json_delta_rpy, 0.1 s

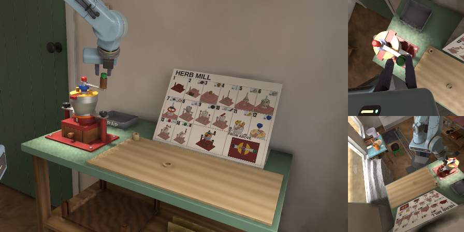R 475 362 263, 0 61 -79, 100 -4 -3, 27. Base. Camera 410 -625 429, 29 91 -30, 96 -28 7

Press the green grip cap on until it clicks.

{"arm": {"position": {"x": 1.0, "y": -1.5, "z": 4.6}, "grip": 0.48}}
